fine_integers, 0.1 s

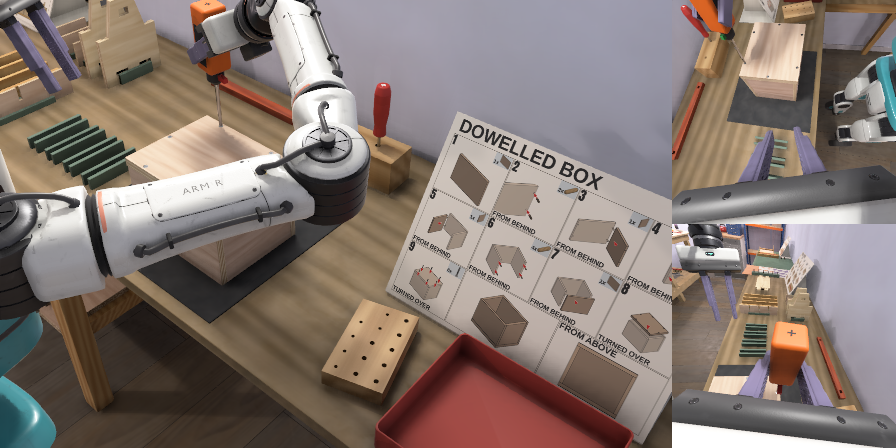R 577 -24 290, 25 77 -59, 95 -30 1, 42. L 450 189 232, 7 -43 -90, -99 -14 -1, 37. Base. Camera -192 -743 812, 65 40 -65, 54 -84 1
57679,-2448,28966,-19363,-14253,-9972,4176,44983,18926,23181,21192,-18481,5003,3677,0,0,0

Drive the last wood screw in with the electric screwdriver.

57843,-2332,28577,-19578,-14106,-9844,3221,45185,18952,23058,21187,-18467,4977,3677,-2,-3,1
